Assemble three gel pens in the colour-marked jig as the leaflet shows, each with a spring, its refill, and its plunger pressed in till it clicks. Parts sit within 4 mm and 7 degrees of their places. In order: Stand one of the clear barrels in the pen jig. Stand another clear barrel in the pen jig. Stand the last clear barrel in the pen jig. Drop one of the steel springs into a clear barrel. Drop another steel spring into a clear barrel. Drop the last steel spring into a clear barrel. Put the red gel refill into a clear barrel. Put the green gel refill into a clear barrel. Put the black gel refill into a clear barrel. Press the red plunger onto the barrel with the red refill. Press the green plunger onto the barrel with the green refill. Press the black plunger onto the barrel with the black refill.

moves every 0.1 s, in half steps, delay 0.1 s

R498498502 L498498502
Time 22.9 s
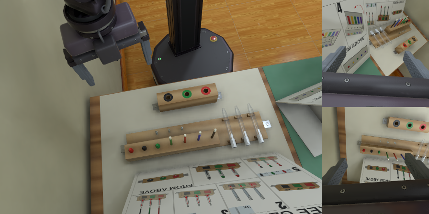C565 R467592313500600500594500535110e432488371 L604607344439551439421468552110e633568461

L499498504
L499498506 B501501499
L500500508 B502502497
L498500511500498500500 B503503496
L498498513 B504504495
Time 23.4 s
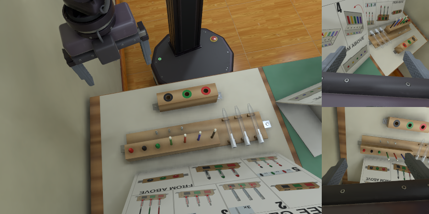C565 R467592313500600500594500535110e432488372 L604608344439551439421467552110e634569461

L499498516500496500500 B505505494
L497498517 B506506493
R501498504 L496500519500496500500 B506507492
L496498521 B507508490
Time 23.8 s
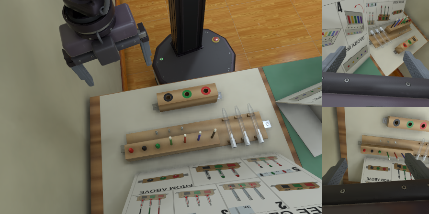C565 R467592312500600500594500533110e433488372 L604607344439551439421467551110e638568462

L495498526498496500500 B508509490
L495498527498496500500 B509509489
L497500527500496500500 B509509488
L495500527500494500500 B510510487
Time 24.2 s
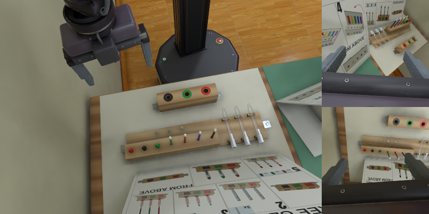C565 R467592312500600500596500530110e435488373 L604607345439551439421468552110e643568462

L492500530500494500500 B510511487
L492498532500494500500 B511511487
L494498532500494500500 B511511486
L496500531500494500500 B511512485
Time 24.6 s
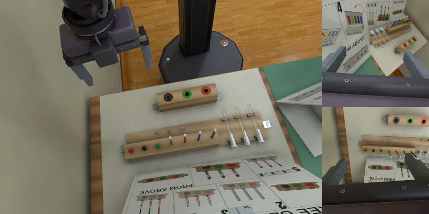C565 R467592312500600500597500526110e438488373 L604607345440551438420468551110e650566462

L494500532500494500500 B511512485
L493498534500496500500e497496533 B511512486
L493498534500496500500 B511512486
L492500532500494500500 B511511486
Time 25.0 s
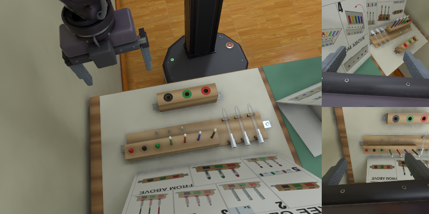C565 R467592311500600500598500521110e441488374 L604607345440551439421468551110e657564462

L494498532498494502500 B511511486
L494498532500494502500 B511511486
L494500530500494500500 B511511486
L493500528 B510510487
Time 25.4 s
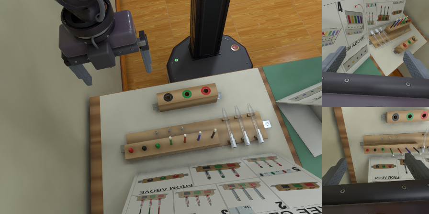C565 R467592310500600500599500517110e443488374 L604607345439551439421467551110e663561460

L493498528500496500500 B509510488
L495498527500494500500 B509509489
L495498526 B508509490
L496498521500496500500 B507508490
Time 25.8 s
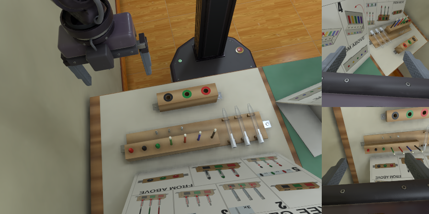C565 R467592310500600500599500513110e446488375 L604607345440551438421467551110e667559459

L496500519500496500500 B507507491
L496500519 B506506492
L497498515500498500500 B505505494
L497498513 B504504495
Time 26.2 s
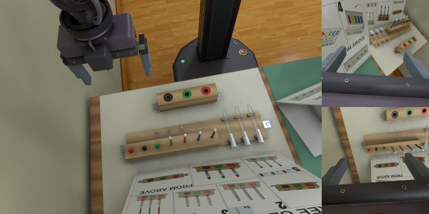C565 R467592310500600500599500511110e447488375 L604607344439551439421467552110e669558458

L498498513500498500500 B503504496
B502503497
L499498506
hold
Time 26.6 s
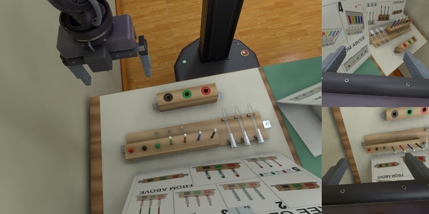C565 R467592310500600500600500510110e448488375 L605607344439551439421467551110e670558458

hold
R502494512497494495460
R507488523494488489460
R511486533491482486460
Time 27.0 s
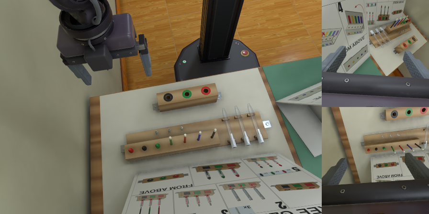C565 R467591311503600499599497513110e444488379 L604607344439551439421467551110e670558458

R512486536488478482500
R513490536486474480460
R517494533486472482460
R519500531485472485460
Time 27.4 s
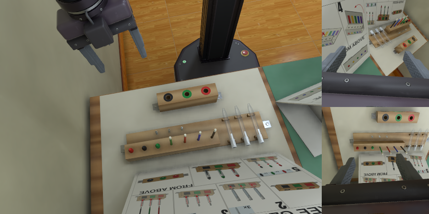C565 R470589318517598491594486531070e433494393 L604607345439551439421467552110e670558458

R518506529485472485460
R517512525485472487460
R517514523483472489473
R517518523482470491500
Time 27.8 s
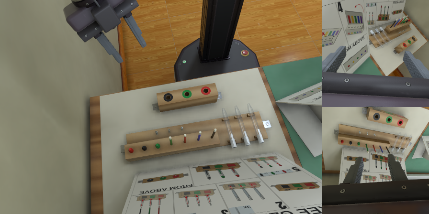C565 R474591324531594485583482553031e426506403 L604607345439551439421467552110e670558458

R519520523482470493500
R520524520483470495500
R520526518483470497500
R518528519482470500500
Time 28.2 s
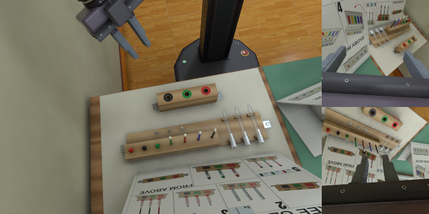C565 R478596328539590480567487573026e424511408 L604607345439551439421467552110e670558457

R520528516482470500500
R519530512482470500500
R519532512482470502500
R521530512480470504500
